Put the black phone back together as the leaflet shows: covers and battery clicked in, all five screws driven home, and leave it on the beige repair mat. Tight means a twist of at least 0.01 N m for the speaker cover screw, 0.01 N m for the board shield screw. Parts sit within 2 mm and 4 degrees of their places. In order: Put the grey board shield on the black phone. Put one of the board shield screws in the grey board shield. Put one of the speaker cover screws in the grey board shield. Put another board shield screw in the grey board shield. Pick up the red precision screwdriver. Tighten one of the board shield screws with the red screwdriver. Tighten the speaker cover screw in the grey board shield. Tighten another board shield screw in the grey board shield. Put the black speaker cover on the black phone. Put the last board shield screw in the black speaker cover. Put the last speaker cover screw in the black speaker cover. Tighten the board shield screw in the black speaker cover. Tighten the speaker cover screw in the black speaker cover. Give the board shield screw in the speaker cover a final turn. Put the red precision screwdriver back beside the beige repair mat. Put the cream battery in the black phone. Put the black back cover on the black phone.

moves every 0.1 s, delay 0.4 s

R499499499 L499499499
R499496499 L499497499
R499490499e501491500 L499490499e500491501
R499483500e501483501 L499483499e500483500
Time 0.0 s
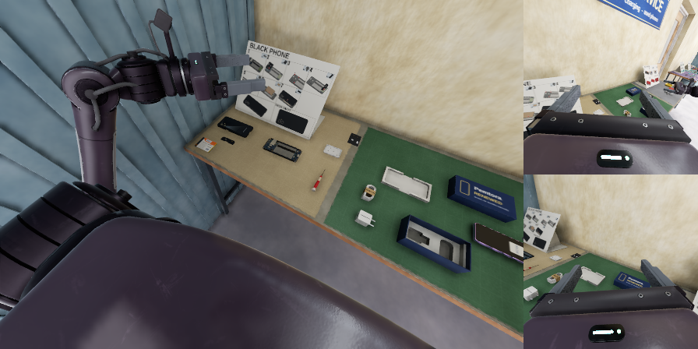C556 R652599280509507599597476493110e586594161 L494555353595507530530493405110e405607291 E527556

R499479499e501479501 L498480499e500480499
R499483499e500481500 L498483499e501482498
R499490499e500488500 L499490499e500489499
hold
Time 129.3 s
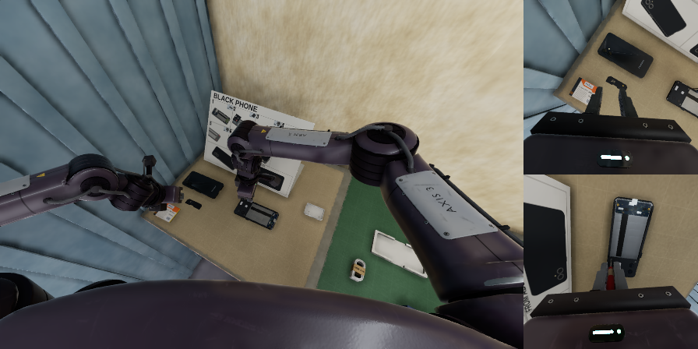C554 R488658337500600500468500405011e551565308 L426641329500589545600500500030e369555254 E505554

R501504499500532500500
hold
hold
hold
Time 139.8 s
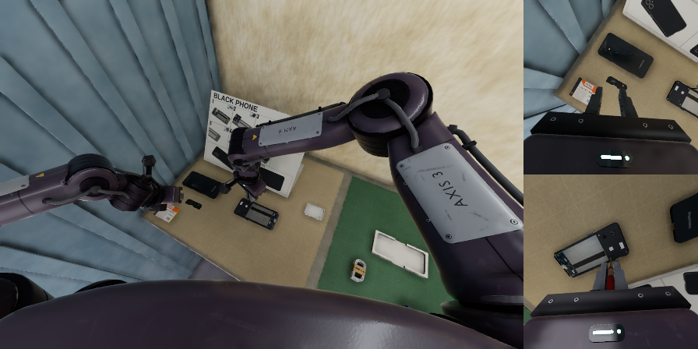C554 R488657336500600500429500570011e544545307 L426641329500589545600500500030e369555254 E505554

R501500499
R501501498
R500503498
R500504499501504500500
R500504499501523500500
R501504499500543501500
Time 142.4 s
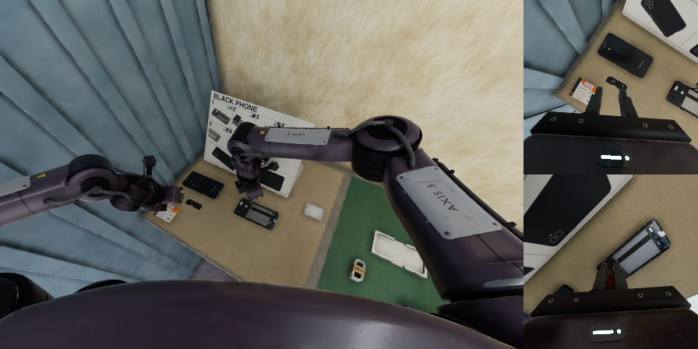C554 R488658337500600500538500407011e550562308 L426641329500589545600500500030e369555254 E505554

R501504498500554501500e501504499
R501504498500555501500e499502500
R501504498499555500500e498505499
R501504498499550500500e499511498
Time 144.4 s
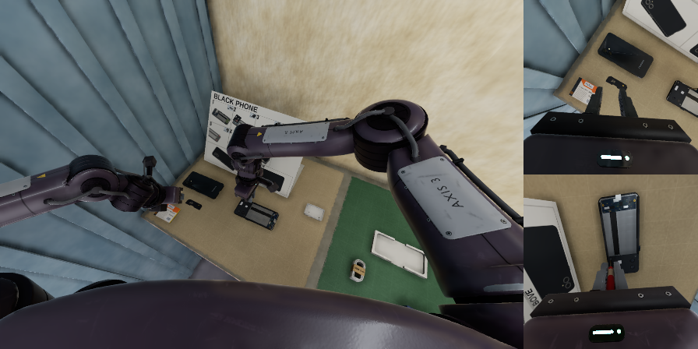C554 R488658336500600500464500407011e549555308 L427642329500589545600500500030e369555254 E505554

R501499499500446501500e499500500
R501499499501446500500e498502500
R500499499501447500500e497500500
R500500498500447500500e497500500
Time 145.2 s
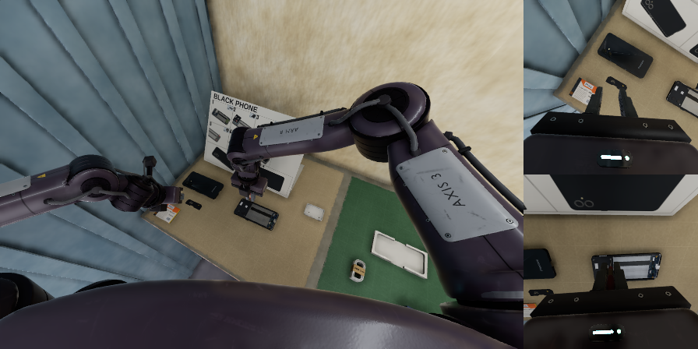C554 R488658336500600500593500462011e545548308 L427642329500589545600500500030e369556254 E505554

R501499498500447500500e498500500
R500499498500446500500e497501500
R501500498500446500500e498503500
R501499499500447500500e498501500
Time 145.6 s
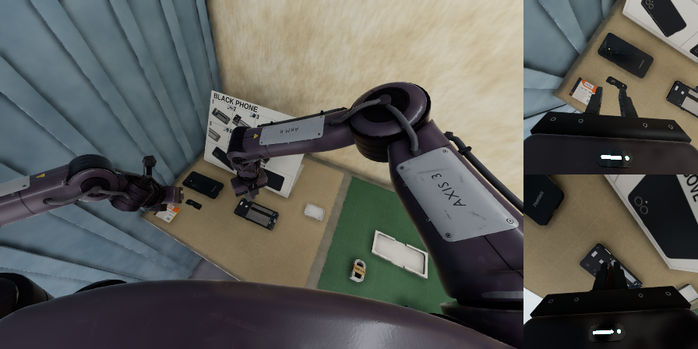C554 R488657336500600500586500552011e545548308 L427641329500589545600500500030e369555254 E505554

R501500499500447501500e499500500
R501499499500446501500e499500500
R502499499500446500500e498501500
R502499499500450500500e495499499
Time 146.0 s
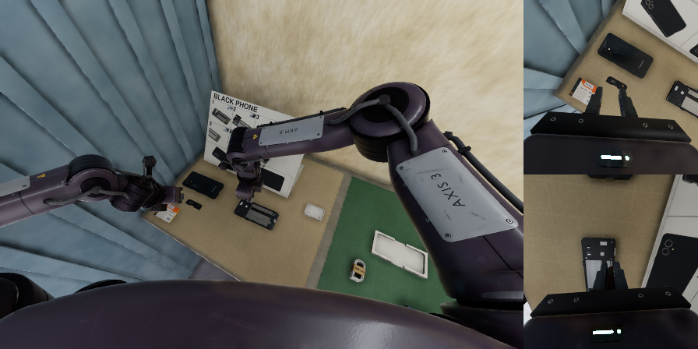C554 R488657336500600500530500595011e545548308 L427642329500589545600500500030e369555254 E505554

R501500499500470500500
R501500499501490500500
R500500498
hold
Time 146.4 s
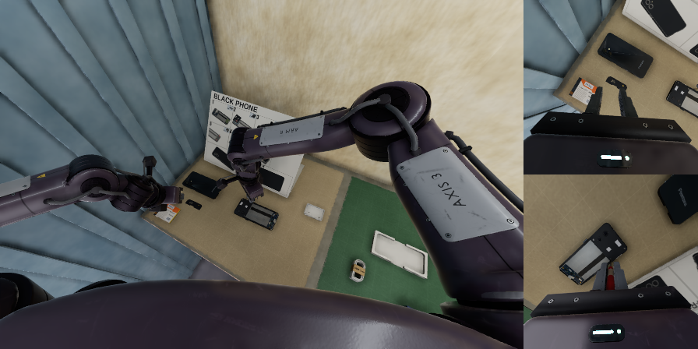C554 R488658336500600499442500581011e545548308 L426642329500589545600500500030e369555254 E505554

hold
hold
hold
hold
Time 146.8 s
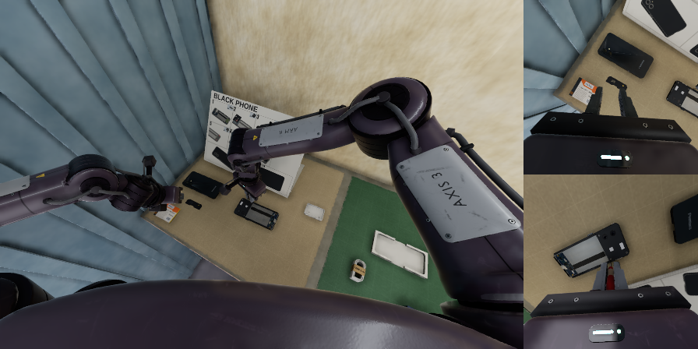C554 R488657336500600500429500570011e544547307 L427641329500589545600500500030e369555254 E505554

R501500499
hold
R501502499
R501505499500504500500
R501504499500523500500
R501504499500543500500
R501504499500552500500
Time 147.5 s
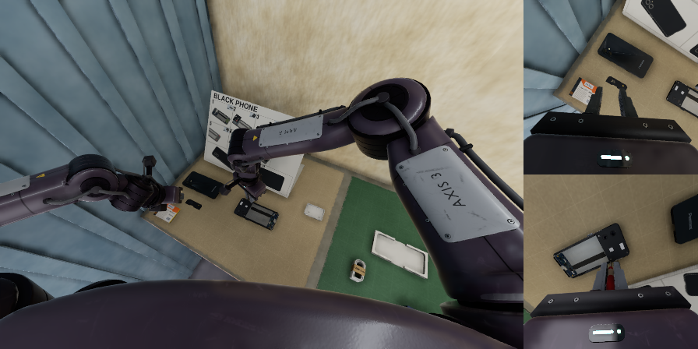C554 R488658336500600500429500570011e544547307 L427641329500589545600500500030e369555254 E505554

R501504499500554501500
R502504499500554501500
R502504499500554500500
R502504499500555500500
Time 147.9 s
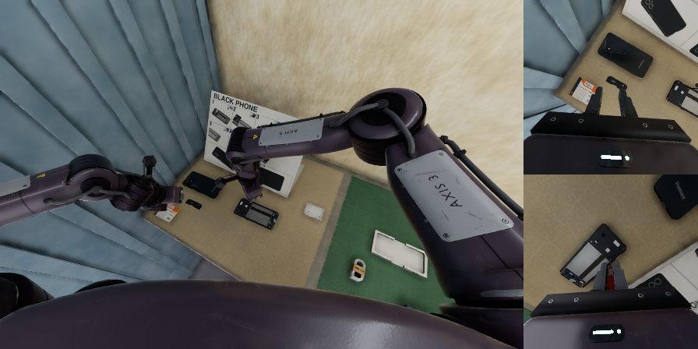C554 R487658337501600500466500594011e545550308 L426641329500589545600500500030e369556254 E505554

R502504499500555500500
R502504499500554500500e500511499
R502504499500554500500e497503500
R501504499500554500500e499504499
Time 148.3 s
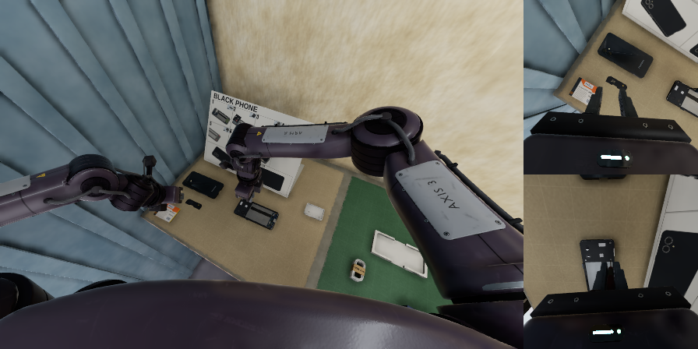C554 R487658337500600500546500589011e548558309 L426641329500589545600500500030e369556254 E505554

R501504498500554500500e497504500
R501504498500555500500e497501500
R501504498500554500500e497504500
R501504498500554500500e499512499
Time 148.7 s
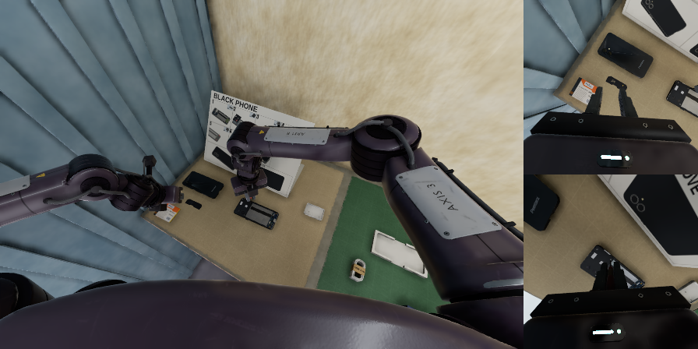C554 R488658337500600500596500527011e550561308 L426641329500589545600500500030e369555254 E505554

R501504499500554500500e503515497
R501504499500554500500e500510498
R501504499500554500500e498505499
R501504499500555500500e499503499
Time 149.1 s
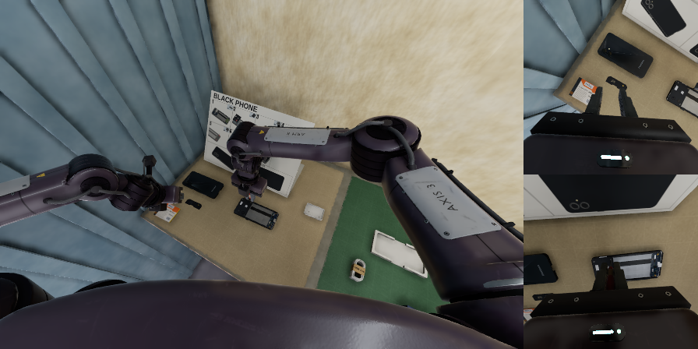C554 R488658337500600500585500447011e550562308 L426641329500589545600500500030e369556254 E505554

R501504499500555501500e500502500
R501504499500554501500e500502500
R501504499500554500500e499502499
R501504499500554500500e499504499
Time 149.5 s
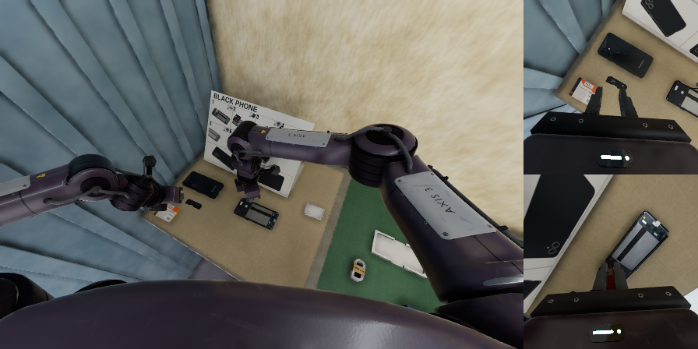C554 R488658337500600500519500402011e551565308 L426641329500589545600500500030e369556254 E505554

R501504499500554500500e499505499
R501504499500554500500e498507499
R501504499500551500500e500511498
R501504499501532500500
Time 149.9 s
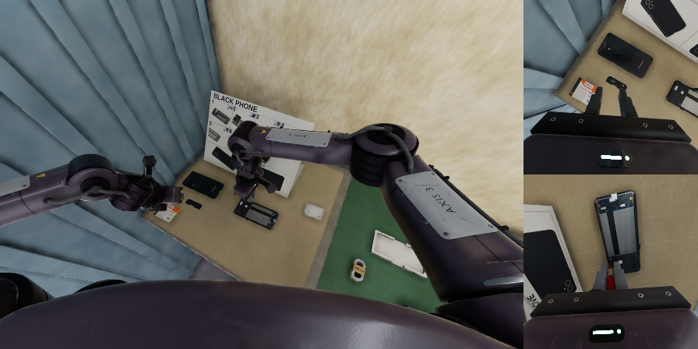C554 R488658337500600500440500420011e551565308 L426641329500589545600500500030e369556254 E505554

hold
R501504499500502501500
hold
hold
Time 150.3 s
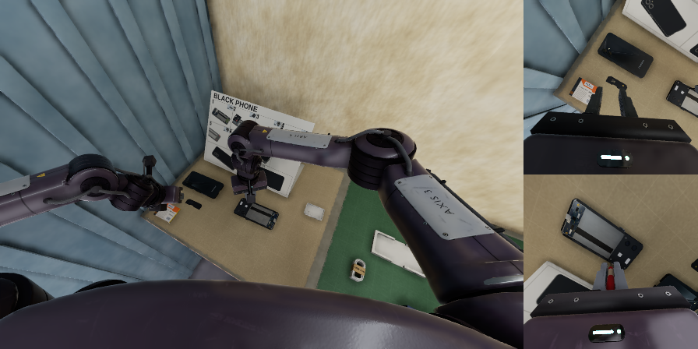C554 R488658337500600500402500483011e551567308 L426641329500589545600500500030e369555254 E505554

R501500499
R501497499500497500500
R501497499500477500500e496483502
R501497498501457500500e492469504
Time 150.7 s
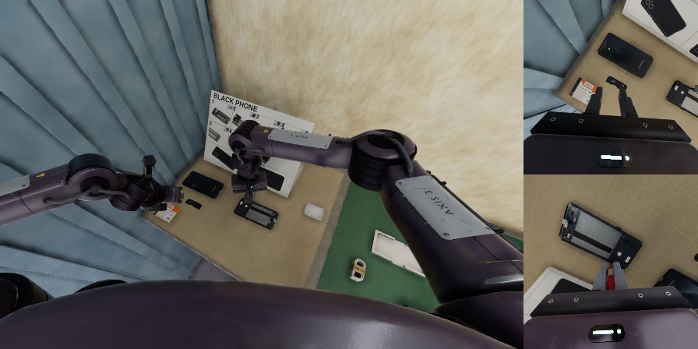C554 R488658337500600500401500487011e552568308 L426641329500589545600500500030e369555254 E505554

R501498498501449500500
R501499498500447500500e490481501
R501499499500446500500
R502499500500446500500
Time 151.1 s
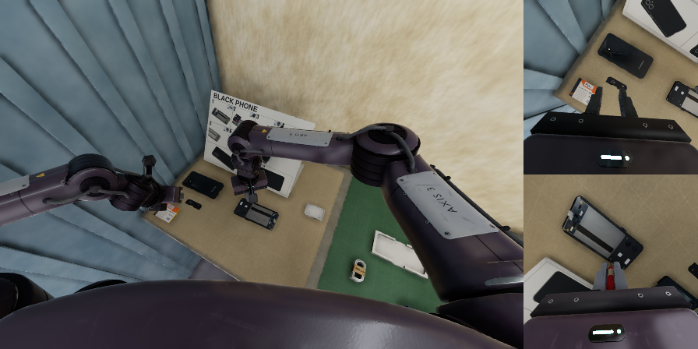C554 R488657336500600500407500463011e551565307 L426641329500589545600500500030e369555253 E505554

R502499499500447500500
R501499499500447501500
R500499499500447501500
R501499498500447500500e493492499
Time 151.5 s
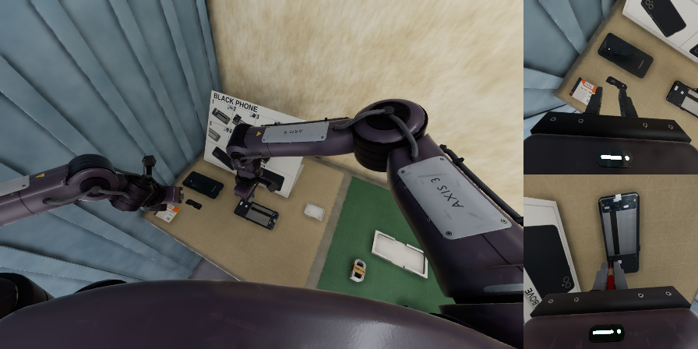C554 R488657336500600500464500407011e548555308 L427641329500589545600500500030e369555254 E505554

R501499498501446500500e495498499
R501500499500446500500e497501500
R501499500500447500500e498503500
R501499500500447501500e499502500
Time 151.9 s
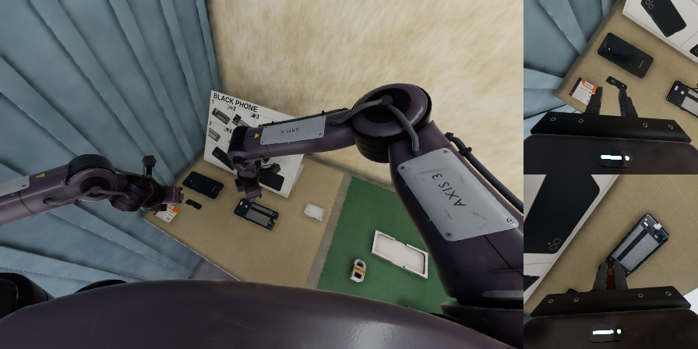C554 R488657336500600499544500410011e546549308 L427641329500589545600500500030e369555254 E505554

R501499499500447501500e499500500
R501499498501446500500e498501500
R501500498501446500500e498502500
R500500499500447500500e497502500
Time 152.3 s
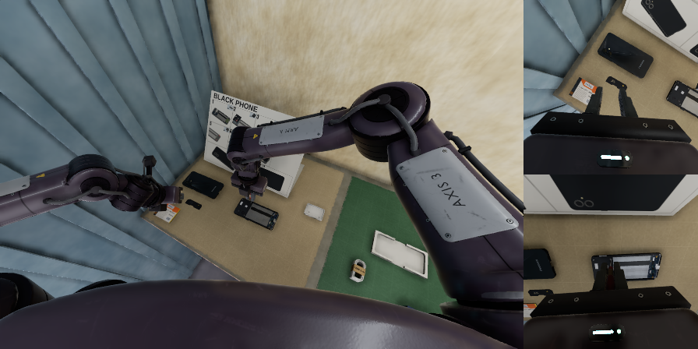C554 R488657336500600499596500472011e545548308 L427641329500589545600500500030e369555254 E505554

R500499499500447500500e498502500
R501499499500446500500e498500500
R502499499500446500500e499501500
R501499499500447501500e500503500
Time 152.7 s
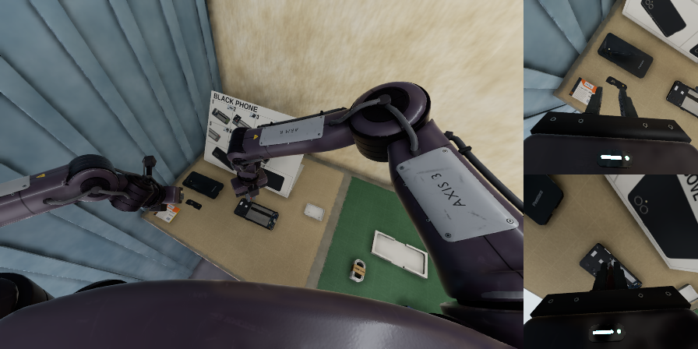C554 R488658336500600500586500551011e545548308 L427641329500589545600500500030e369555254 E505554

R501499499500447501500e500503500
R501499499500446500500e498502500
R501500498500446500500
R500499498500450500500
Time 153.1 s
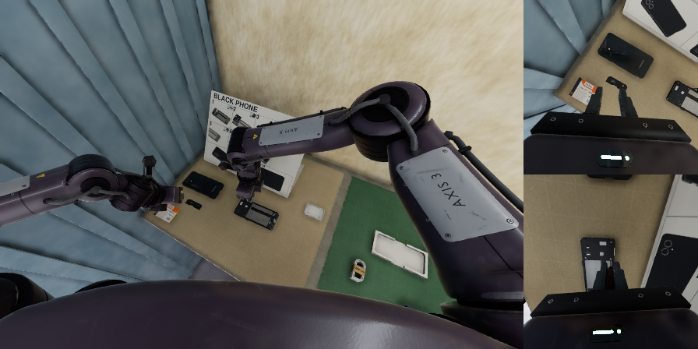C554 R488657336500600500530500595011e545548308 L427641329500589545600500500030e369555254 E505554

R501499499500470500500
R501500499500490500500
hold
R502500499
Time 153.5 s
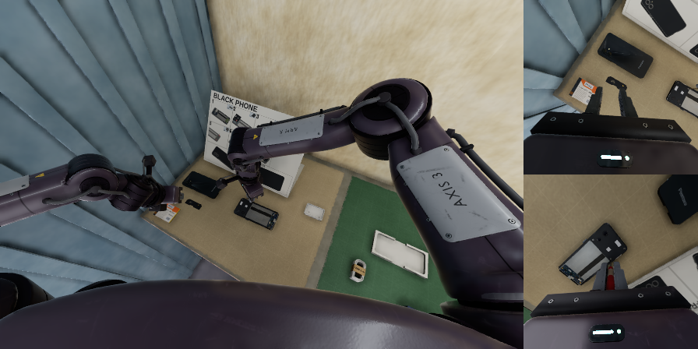C554 R488657336500600500442500581011e545547307 L426641329500589545600500500030e369555254 E505554

hold
hold
hold
hold
